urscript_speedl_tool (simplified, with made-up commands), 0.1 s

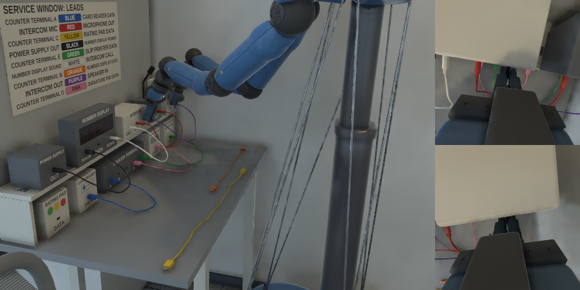R -189 451 1946, -41 90 12, 29 0 96, 10. L -268 454 1679, -40 91 12, 29 0 96, 10. Base. Camera 655, 0 32 95, 100 -1 0

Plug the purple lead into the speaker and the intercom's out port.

right: speedl(in_tool([0.000, 0.000, 0.000, -0.01, 0.04, 0.00]), a=5)
right: rq_move(196)
left: speedl(in_tool([0.000, 0.000, 0.000, 0.00, 0.00, 0.00]), a=5)
left: rq_move(196)
set_base([0.000, 0.000, 0.00])
